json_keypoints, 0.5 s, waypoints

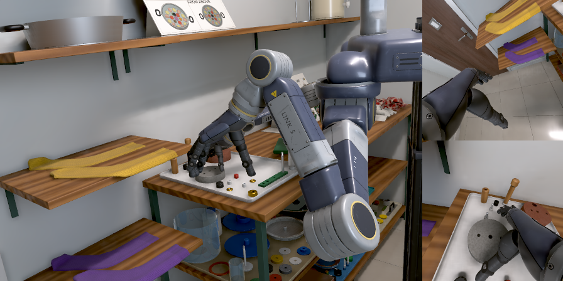R 614 -257 53, 24 30 -92, 80 -60 2, 96, tips 15 -32 111, 21 125 111, 4 126 112, -12 126 109, -30 122 88. L 322 351 282, 0 0 -100, -100 0 0, 96, tips 15 12 123, 21 -106 124, 4 -106 125, -13 -107 122, -28 -104 102. Base. Camera 42 1071 567, 37 -89 -27, -93 -36 -9
{"right": {"points": [584.5, -293.1, 163.4, 567.2, -222.8, 51.5, 660.3, -292.0, 53.8], "thumb": [14.9, -32.1, 110.5], "index": [21.1, 125.2, 111.1], "middle": [4.0, 125.8, 111.8], "ring": [-12.4, 126.2, 108.5], "little": [-29.5, 121.6, 87.6]}, "left": {"points": [322.1, 351.2, 402.2, 263.8, 351.0, 282.4, 379.8, 351.0, 282.1], "thumb": [15.0, 12.0, 123.1], "index": [21.1, -105.7, 124.2], "middle": [4.0, -106.2, 125.3], "ring": [-12.6, -106.9, 121.5], "little": [-28.2, -104.4, 102.2]}, "base": [0.0, 0.0, 0.000]}

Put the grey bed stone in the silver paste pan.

{"right": {"points": [584.6, -293.6, 131.7, 567.4, -223.4, 19.7, 660.5, -292.6, 22.1], "thumb": [15.0, -32.3, 110.4], "index": [21.1, 125.0, 111.4], "middle": [4.0, 125.4, 111.9], "ring": [-12.5, 126.0, 108.4], "little": [-29.2, 121.5, 87.6]}, "left": {"points": [322.2, 351.1, 402.2, 264.0, 350.9, 282.3, 380.0, 350.9, 282.1]}, "base": [0.1, -0.1, 0.000]}
